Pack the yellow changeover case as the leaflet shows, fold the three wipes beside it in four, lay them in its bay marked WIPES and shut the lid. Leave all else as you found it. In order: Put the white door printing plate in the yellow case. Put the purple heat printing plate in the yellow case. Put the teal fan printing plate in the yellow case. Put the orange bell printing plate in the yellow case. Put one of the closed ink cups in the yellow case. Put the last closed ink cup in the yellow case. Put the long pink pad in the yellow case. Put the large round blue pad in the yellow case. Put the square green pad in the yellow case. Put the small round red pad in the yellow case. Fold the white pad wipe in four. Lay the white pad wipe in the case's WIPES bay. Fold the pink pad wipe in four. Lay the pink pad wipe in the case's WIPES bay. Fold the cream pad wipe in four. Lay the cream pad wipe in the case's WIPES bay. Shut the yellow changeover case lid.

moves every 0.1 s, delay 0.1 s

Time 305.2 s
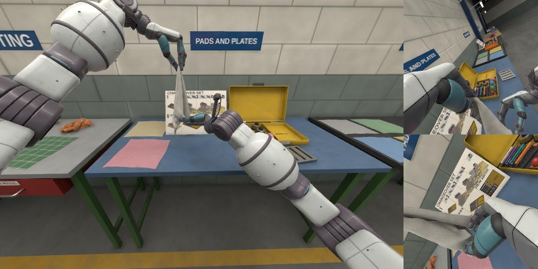C528 R483564403408515536539539584037t521530653i530586655m506587654e600606302 L476507414527596503413526459000t520448653i534439655m507439655e403525320

hold
hold
hold
hold
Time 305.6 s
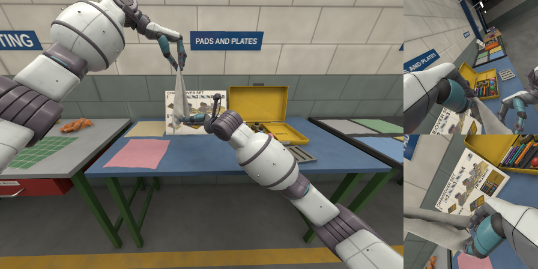C528 R483564403408515536539539584037t521530653i530586655m506587654e600606302 L476507414527596503413526459000t520448653i534439655m507439655e403525320

hold
hold
hold
hold
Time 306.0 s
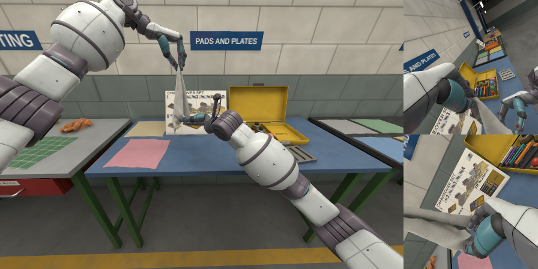C528 R483564403408515536539539584037t521530653i530586655m506587654e600606302 L476507414527596503413526459000t520448653i534439655m507439655e403525320

hold
Rt500504500i500497500m500498500
Rt500506500i500495500m500496500
hold
Rt500505500i500495500m500496500
Rt500504500i500495500m500496500
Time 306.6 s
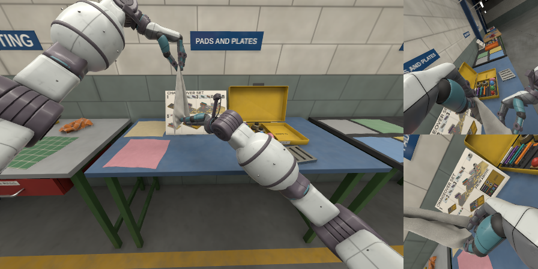C528 R483564403408515536539539584028t522534653i530582655m506584654e600606302 L476507414527596503413526459000t520448653i534439655m507439655e403525320

Rt500504500i500495500m500496500
Rt500504500i500495500m500496500
Rt500504500i500495500m500496500
Rt500504500i500495500m500496500
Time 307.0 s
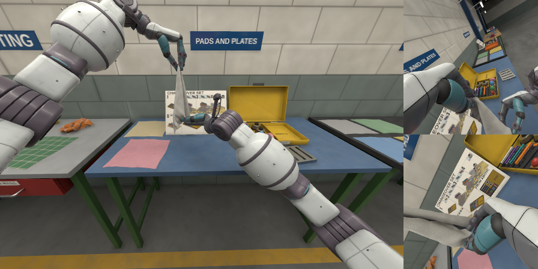C528 R483564403408515536539539584018t522539653i530576655m506579654e600606302 L476507414527596503413526459000t520448653i534439655m507439655e403525320

Rt500504500i500495500m500496500
Rt500504500i500494500m500496500
Rt499505500i500494500m500496501
Rt499505500i500494500m500496501
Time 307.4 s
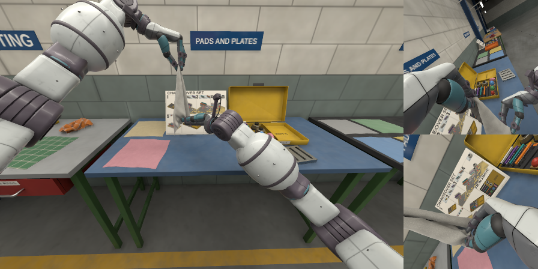C528 R483564403408515536539539584006t522544653i530569655m506573654e600606302 L476507414527596503413526459000t520448653i534439655m507439655e403525320

Rt500505500i500494500m500495500
Rt500505500i500494499m500494500
Rt500506500m500494500
Rt500507499m500494499
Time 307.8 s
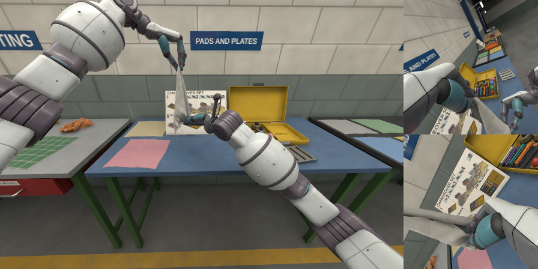C528 R483564403408515536539539584000t521548654i530565656m506567655e600606302 L476507414527596503413526459000t520448653i534439655m507439655e403525320

Rt501503499i500496499m500494500
Rt502513496i499490497m500497499
Rt503523492i498483494m500495497
Rt504532487i498477490m501493495
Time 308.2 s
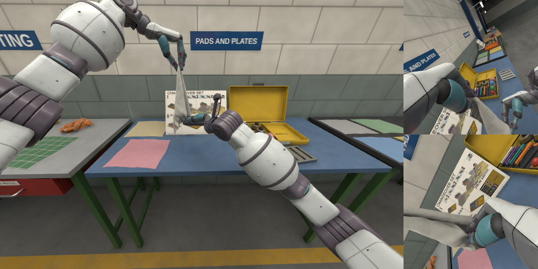C528 R483564403408515536539539584000t520548654i530565656m506562655e600606302 L476507414527596503413526459000t520448653i534439655m507439655e403525320

hold
hold
Rm500495497
hold
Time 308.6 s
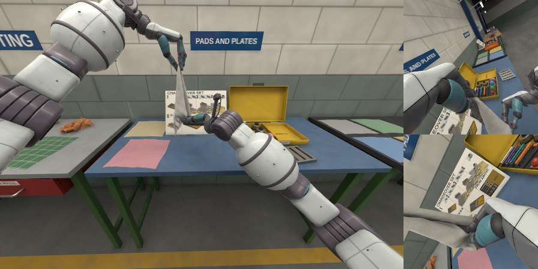C528 R483564403408515536539539584000t519551654i530564655m507560653e600606302 L476507414527596503413526459000t520448653i534439655m507439655e403525320

hold
hold
hold
hold
hold
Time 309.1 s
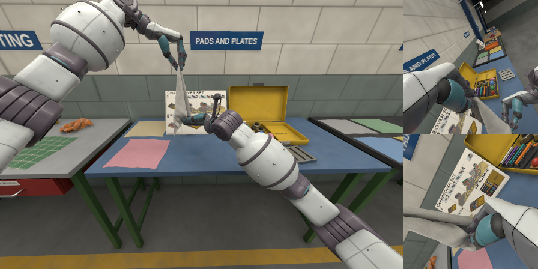C528 R483564403408515536539539584000t518551653i530564655m506560653e600606302 L476507414527596503413526459000t520448653i534439655m507439655e403525320

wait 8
R502499500499500499500 L499501500
R504497499499499497500 L498502500499499501500
R509493498500498495500 L497503501499498501500
R514491497500498493500 L496505501499497501500
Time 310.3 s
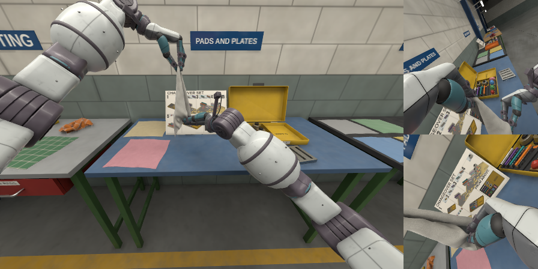C528 R484563402408518535539538584000t518551653i530564655m506560653e601605303 L475508414526596503413525458000t520448653i534439655m507439655e403525320

R519488496500497491500 L494508501499496502500
R521486494499496490500e522472503 L493509501499495502500
R523484494499496488500e523469503 L492509501499494502500
R524484494499496487500e521469503 L492510501499494502500
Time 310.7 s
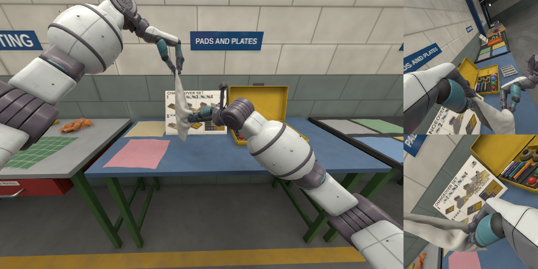C528 R494558400410532530540533585000t518551653i530564655m506561653e610593304 L472512415524597503416522451000t520448653i534439655m507439655e399527318

R523484494499497488500e519471503 L493511501498495503500
R522484494499497488500 L494510502498495503500
R520484493498498488500 L498510501498496503500
R518484491497499488500 L501512501498497503500
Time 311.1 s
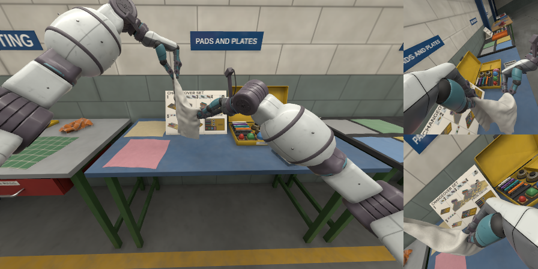C528 R502553397415546527542527587000t518552653i530564655m506561653e616584305 L470515415520598502418518445000t520448653i534439655m507439655e397528317

R516484488497501488500 L505513501498498504500
R515484487497502488500 L507514501498499504500e503500501
R514484487497503489500 L509514500498500504500e504498502
R513484487496504489500 L509514500497500504500
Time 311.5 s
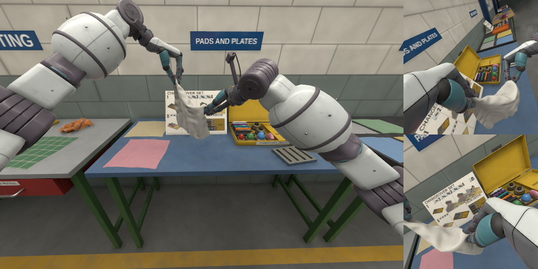C528 R510546392426562527549523584000t518552653i530564655m506561653e620571307 L472522415514599499419511443000t520448653i534439655m507439655e398529318

R512485487496504488500 L510514500497500504500
R513484487496503488500 L510515501498500503500
R513485486496503488500 L511515501498501503500
R512486486497504489500e500472504 L513514501498501504500
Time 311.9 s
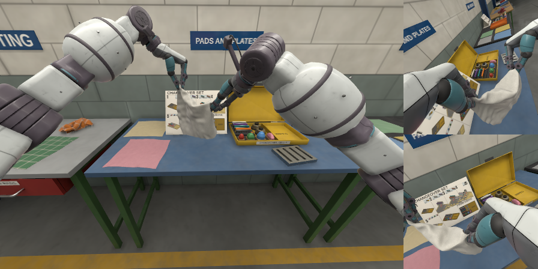C528 R517540386439574527557518580000t518552653i530564655m506561653e620560309 L476528415509599495418504443000t520448653i534439655m507439655e401529320

R510489486497505491500e500474503 L516512501498503504500
R510492487496506493500e502473501 L519511502499505504500
R508497487495508494500e504472500 L525510503500507504500
R508499486495510496500e505469498 L529508504501509504500
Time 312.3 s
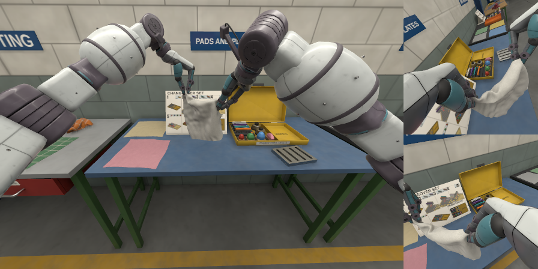C528 R521537380450582528566515574000t518552653i530564655m506561653e621549310 L484533416503600493414499449000t520448653i534439655m507439655e409529323

R507501485496510497500e505472497 L531508504501511504500
R506501485496510497500e504472497 L532506504502511504500
R506503486496511498500e503474497 L533508504502511504500
R506502487496511498500e503472496 L532506504502511504500
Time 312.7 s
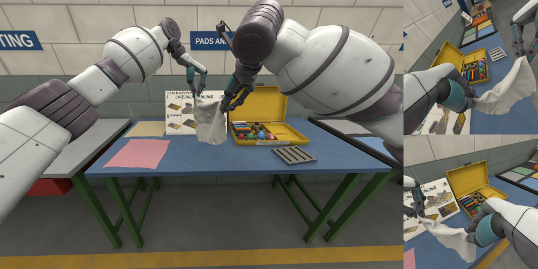C528 R524538375456585530576516563000t518552653i530564655m506561653e623540309 L495536418497600495408495461000t520448653i534439655m507439655e419527326

R506503487496510498500e502474496 L532506503501511504500
R506502488496509499500e501476496 L531505501501510504500
R506502490496508499500e501481497 L530504500501510504500
R505502492497508499500e500486498 L529504499501509503500e522495501
